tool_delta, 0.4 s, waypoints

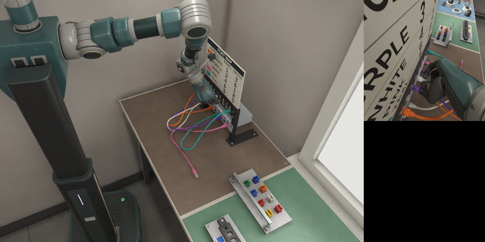R 136 929 1009, 29 88 39, 43 24 -87, 0, tips 18 37 107, 20 56 110, 7 46 63, -10 43 56, -22 42 51. Base. Camera 1908, 0 73 68, 100 0 0

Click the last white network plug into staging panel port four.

R511500505501501499501t503522485i504477483m500499500r500500500l500499501 B500500500
